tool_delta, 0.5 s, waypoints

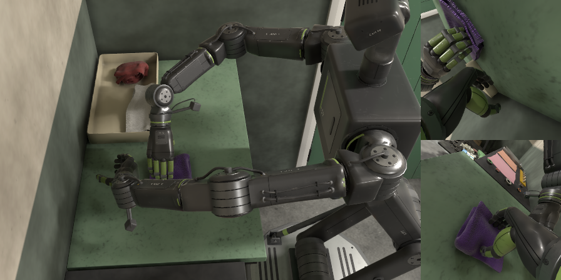R -125 1075 871, -1 100 -2, 6 -2 -100, 60, tips 15 8 124, 21 83 125, 4 82 125, -12 81 121, -27 81 110. L -288 1043 825, -78 38 49, -62 -39 -69, 50, tips 15 -14 124, 21 -79 125, 4 -79 125, -13 -80 122, -28 -82 109. Base. Camera 1959, 0 74 68, 100 0 0

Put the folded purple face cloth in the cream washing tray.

R500499507500500500484t501510499i500494500m500496501r500494500l500496500 L500500500500500500501t500500500i500499500m500500500l500500500
